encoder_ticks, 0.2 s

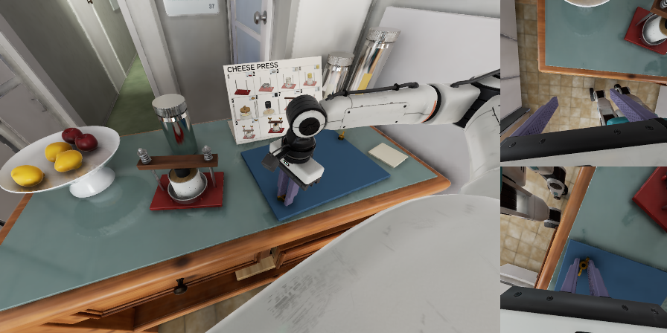R joints 95 70 -102 131 87 -84 -32, 338 -278 26, 0 0 -100, 100 3 0, 20. L joints -22 125 45 118 -53 89 -132, 347 272 229, 0 0 -100, 0 -100 0, 128. Torso joints 387. Base. Head -31 46. Camera 139 -41 457, 59 -36 -72, -52 -86 0
3133,2849,892,3534,3038,1094,1687,20,1796,3475,2557,3396,1442,3056,551,128,387,0,0,2048,1695,2572

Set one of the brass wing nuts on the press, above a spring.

3132,2849,892,3534,3039,1094,1686,0,1796,3475,2557,3396,1442,3056,551,128,387,0,0,2048,1695,2572
